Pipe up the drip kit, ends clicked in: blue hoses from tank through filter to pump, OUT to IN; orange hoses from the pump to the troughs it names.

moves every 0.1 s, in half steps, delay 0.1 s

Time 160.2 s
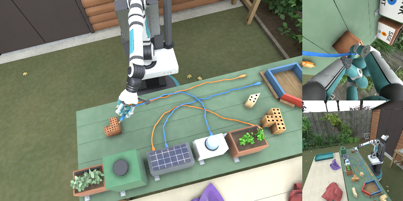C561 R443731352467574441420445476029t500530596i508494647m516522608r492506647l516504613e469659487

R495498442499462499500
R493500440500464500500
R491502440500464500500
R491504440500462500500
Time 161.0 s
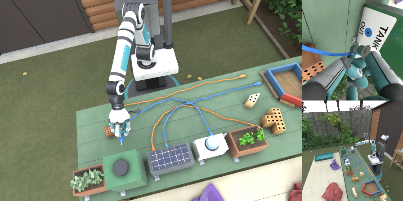C561 R442733326502575433443446438029t500530596i508494647m516522608r492506647l516504613e465660465

R503516448499472499500
R507518455497480500500
R504512475499488501500
hold
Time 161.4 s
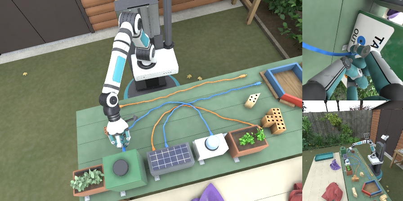C561 R443737315514574435455446429029t500530595i508494647m516522608r492506647l516504613e460664452

R500496503
hold
hold
hold
R501514499503502500500
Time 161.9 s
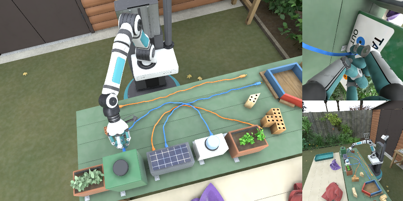C561 R443737314515574435456446428029t500530596i508494647m516522608r492506647l516504613e460664450

R504528496506502500500
R504530493
R503522492
R502514493
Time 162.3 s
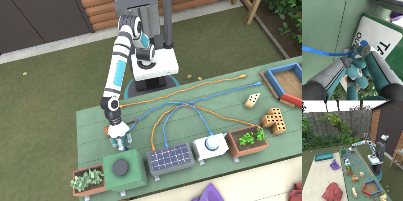C561 R444742313514576437456448427029t500530595i508494647m516522608r492506647l516504613e460665448

R502506493
R502502493
R502498493
R500496492
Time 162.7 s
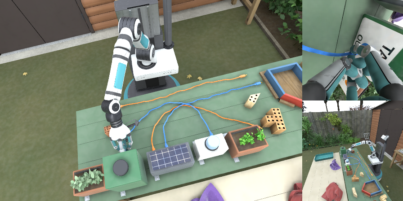C561 R444745311514576437456448427029t500530596i508494647m516522608r492506647l516504613e459667445

R502496490497500500500
R503496489492500497500
R503494489486500497500
R500494492487500498500
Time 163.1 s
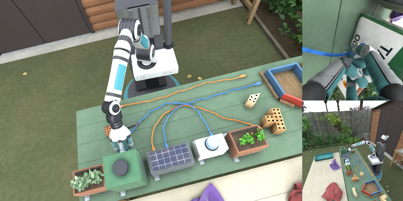C561 R445744309515574435455446428029t500530596i506491647m516522608r490503646l516504613e459667444

hold
hold
hold
R503498492489500497500
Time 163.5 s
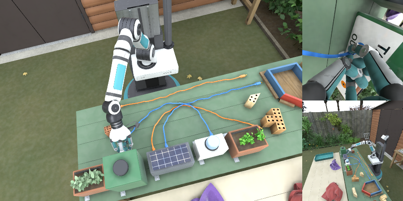C561 R445744308515571431455443431029t500530595i505490646m516522608r489502646l516504613e459667445

R505496485478500494500
R503494480479500495500
R505494479486500497500i494513495r515497494
R506496478i494514495r516497494
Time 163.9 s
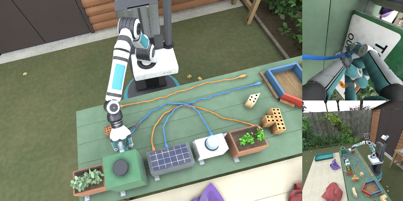C561 R445743306518562424453437438031t500530596i502486645m516522608r486498645l516504613e459667445

R506496478
R506498480
hold
R503496486
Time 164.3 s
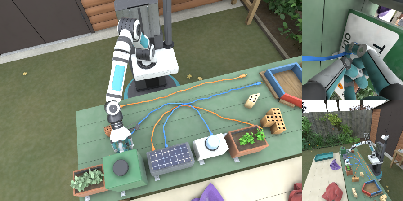C561 R446743305518562423453437438032t500530595i502484644m516522608r485497644l516504613e459667444

R503492486
R503492486496502501500
hold
R505494487
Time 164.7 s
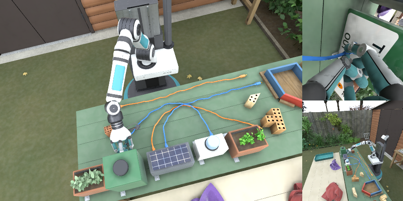C561 R446743305517561423453436439032t500530596i501484644m516522608r485496644l516504613e459667444

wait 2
R503498494499500499500
R500504503500500500500
R498506510503500500500
R497506514503500500500
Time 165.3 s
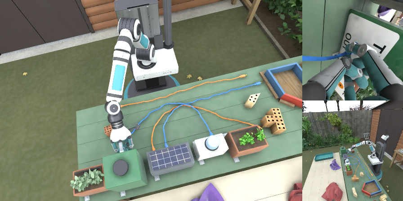C561 R445744306517562424453437438030t500530596i504488646m516522608r488500646l516504613e459666445

R497504514503500500500
R497500511504500502500r512492492
R498498510i488507492r510490491
Ri487505492r509488491
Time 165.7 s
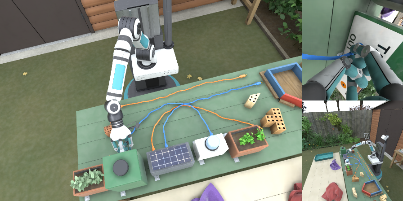C561 R445745308516564425453438437028t500530596i508494648m516522608r492506647l516504613e459666446

hold
hold
R497498506i509497501r495508501
hold
Ri509498501r495508501
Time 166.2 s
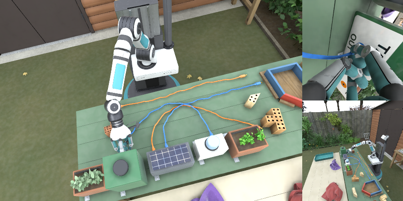C561 R445745308516565425453438436029t500530596i510493647m516522608r492507647l516504613e459666447

Ri510498500r495508500
Ri510499500r495508500
Ri510499499r496509499
hold
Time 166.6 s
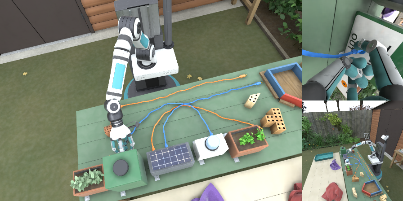C561 R445745309516565425453438436036t500530596i520491648m516522608r486516647l516504613e459666447

Ri504500499
Rr499502500
hold
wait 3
R501498501
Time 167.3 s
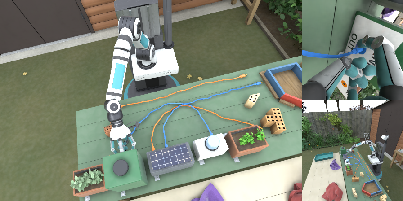C561 R445745309516565425453438436041t500530596i527491647m516522608r483523647l516504613e459666447

hold
hold
hold
R502468520500498500500
R510442537500496500500
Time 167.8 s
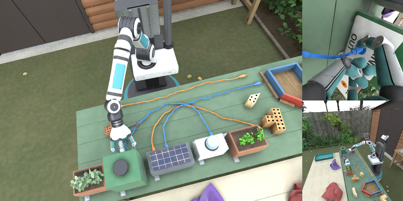C561 R445745308516565425453438436041t500530595i527491647m516522608r483523647l516504613e459666447

R538440552500488500500
R566460556500480500500
R585480555500478500500
R593492552500478500500
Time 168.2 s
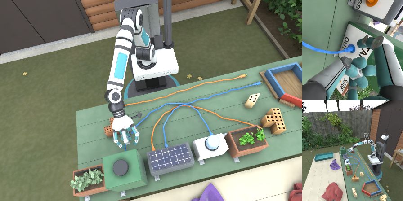C561 R453734318523565427459438433041t500530596i527491647m516522608r483523647l516504613e463662458

R596498550500476500500
R596498550501476499500
R595498551500476497500
R593500550499476499500
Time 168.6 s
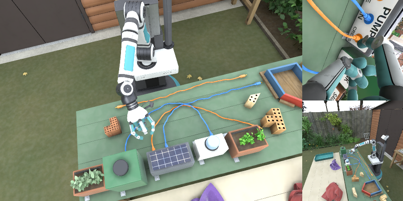C561 R478733331536565433473438426041t500530595i527491647m516522608r483523647l516504613e467659470

R593500550500476500500
R593498550501476499500
R593498550501476499500
R593500550500476500500
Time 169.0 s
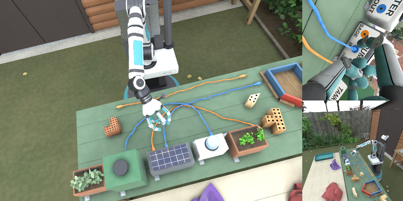C561 R497733340546564439485438423041t500530596i527491647m516522608r483523647l516504613e468659475

R595498548500476500500
R595498551501476499500
R593500550501476499500
R593498550499476499500
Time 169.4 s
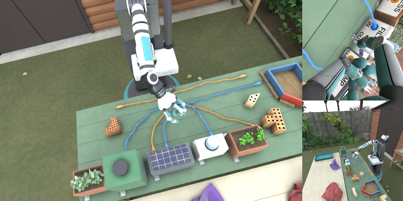C561 R521733353557565450500438421041t500530596i527491647m516522608r483523647l516504613e468659479

R595498548499476499500
R595498548501476499500
R593500550501476499500
R593498550501478499500
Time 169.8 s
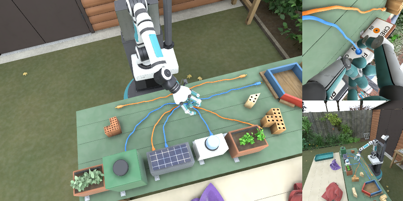C561 R543734363565565461514438423041t500530596i527491647m516522608r483523647l516504613e469659478

R595498548499478499500
R593498547499476499500
R592498548501476499500
R593498550501476499500
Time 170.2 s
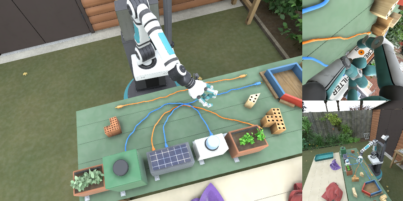C561 R564734374571565472527438426041t500530596i527491647m516522608r483523647l516504613e472659474

R595498548501476499500
R595498548499476499500
R595498548499476499500
R593498550501478499500
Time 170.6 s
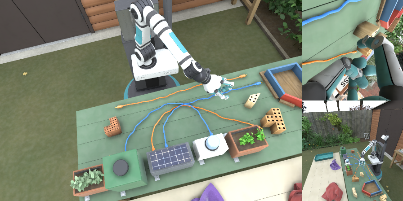C561 R583734384575565484539438431041t500530595i527491647m516522608r483523647l516504613e477660469

R592498548501478499500
R593498547500476497500
R595498548499476499500
R595500548499478499500
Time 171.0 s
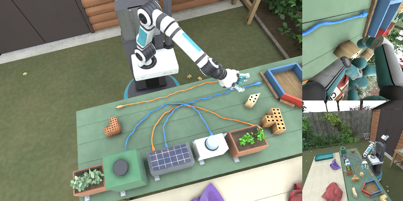C561 R605734395576565497550438439041t500530596i527491647m516522608r483523647l516504613e486662463

R592508548501478499500
R583520545501478499500
R557540532500482497500
R528550515500486497500
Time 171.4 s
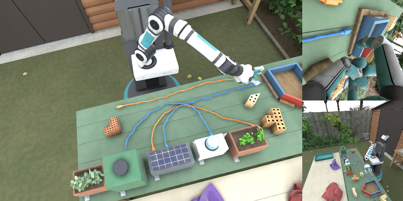C561 R626737405575565510560439448041t500530595i527491647m516522608r483523647l516504613e499668457

R508532506
hold
R496498501
hold
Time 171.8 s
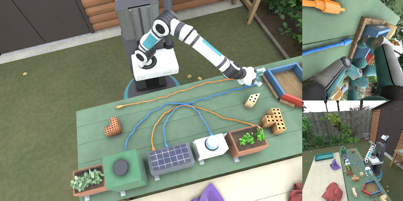C561 R630744407575564515562438452041t500530596i527491647m516522608r483523647l516504613e504671454

hold
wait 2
R497496500
hold
hold
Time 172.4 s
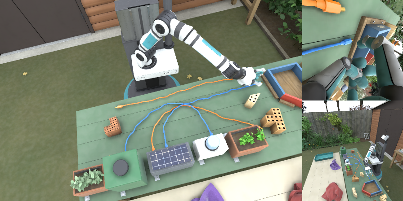C561 R630744407575564515562438452041t500530596i527491647m516522608r483523647l516504613e504671454

hold
R507528499499496501500
R516556496499494501500
R511556498
R503534500499498499500
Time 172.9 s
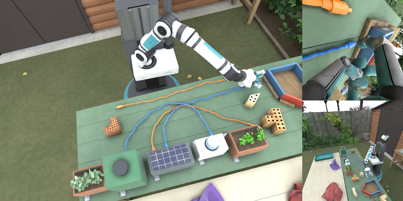C561 R632752406574565517564439454041t500530596i527491647m516522608r483523647l516504613e508674451

R499518501
R497512500
hold
hold
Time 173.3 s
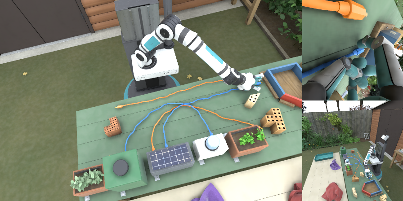C561 R632756406575564517564438455041t500530595i527491647m516522608r483523647l516504613e509675450

hold
Ri491503501r506492501
hold
Ri491503501
Ri490503499r507491498
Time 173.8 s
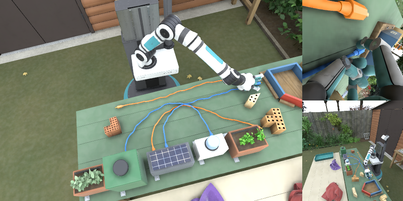C561 R632756406575564517564438455036t500530596i521493648m516522608r488517648l516504613e509675450

R497498503i488504497r508489496
Ri488504497r508489496
Ri487503496r508489495
Ri486503495r507488494
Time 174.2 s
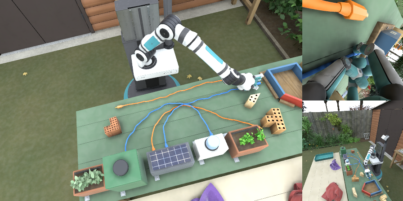C561 R632756406575564517564438455029t500530595i512497647m516522608r494509646l516504613e509675450

Ri486503493r508487492
Rr509487492
hold
Rr510489491
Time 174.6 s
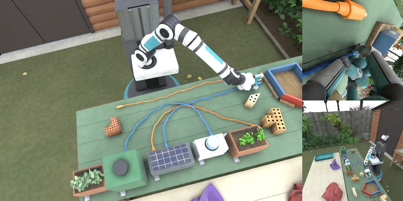C561 R632756406575564517564438455028t500530596i510496648m516522608r493507647l516504613e509675450

R499500501
R499484501i487505492
R499462501500502500500
R497432503500514500500
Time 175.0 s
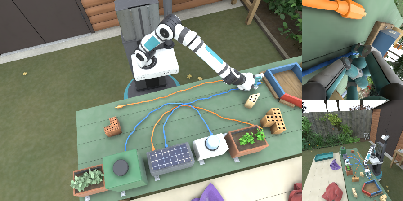C561 R632754406575564517564438454028t500530595i509494648m516522608r493505647l516504613e508674451

R494414503499524501500
R483404494499530501500
R476410487500530500500
R482444490500520500500
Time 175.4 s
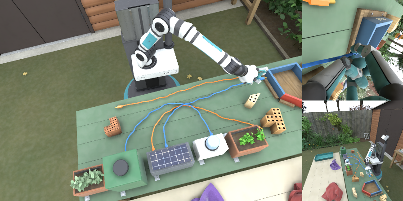C561 R631738405576565505556438445028t500530596i509494648m516522608r493505647l516504613e502669457

R492480497
hold
hold
hold
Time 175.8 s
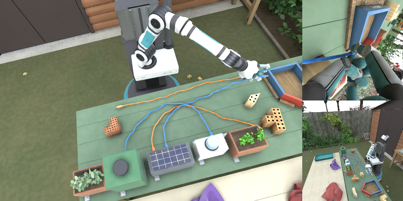C561 R629731403576565498551438440028t500530595i509494648m516522608r493505647l516504613e498667460

R464484476500514500500
R431472450500528500500
R414476441500534500500
R416490439500534500500
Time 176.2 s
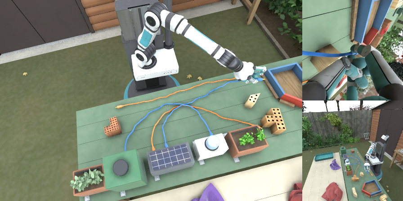C561 R617727394575565485540438432028t500530596i509494648m516522608r493505647l516504613e490663463

R416496439499534501500
R416496439500534503500
R414496441501534501500
R411496443500536500500
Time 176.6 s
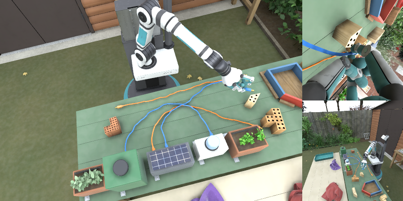C561 R600727382569565469525439425028t500530596i509494648m516522608r493505647l516504613e484661466

R408496446499536501500
R407496450500534503500
R405498452500534503500
R407498453499534501500
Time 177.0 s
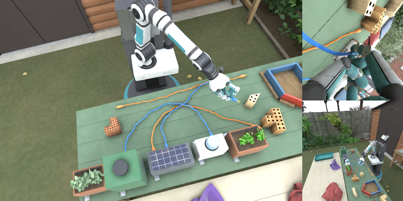C561 R580726370559566453504439421028t500530596i509494648m516522608r493505647l516504613e477660471

R407498453500534500500
R404498453501536501500
R404498453501536501500
R407498453501534501500
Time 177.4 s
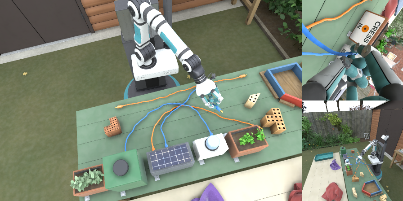C561 R557726358542566438481439423028t500530596i509494648m516522608r493505647l516504613e471659476

R407502450500534503500
R411510446499534501500
R433526440500534500500
R455540438501532501500
